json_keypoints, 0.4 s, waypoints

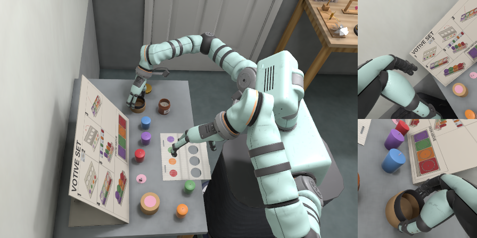R 539 -310 841, 0 0 -100, 65 76 0, 58, tips 12 5 105, 17 76 106, 3 74 105. L 434 129 1194, 0 0 -100, -100 0 0, 81, tips 13 10 103, 18 -89 104, 3 -90 105. Camera 610 512 1881, -18 -56 -81, -98 14 12
{"right": {"points": [539.1, -309.7, 960.5, 513.5, -339.4, 840.6, 564.3, -280.0, 840.5], "thumb": [12.3, 4.5, 104.6], "index": [17.3, 75.9, 105.8], "middle": [3.1, 74.4, 105.5]}, "left": {"points": [434.1, 128.5, 1313.9, 383.5, 128.7, 1194.0, 484.1, 128.8, 1193.8], "thumb": [12.7, 10.3, 103.3], "index": [17.8, -89.0, 104.3], "middle": [3.4, -89.5, 105.2]}}

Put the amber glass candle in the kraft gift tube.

{"right": {"points": [539.1, -309.3, 1012.8, 509.0, -344.3, 892.9, 568.8, -274.3, 892.8], "thumb": [12.3, -3.3, 104.6], "index": [17.3, 81.7, 104.9], "middle": [3.1, 81.9, 105.5]}, "left": {"points": [434.2, 128.3, 1313.9, 383.5, 128.5, 1194.1, 484.1, 128.6, 1193.8]}}
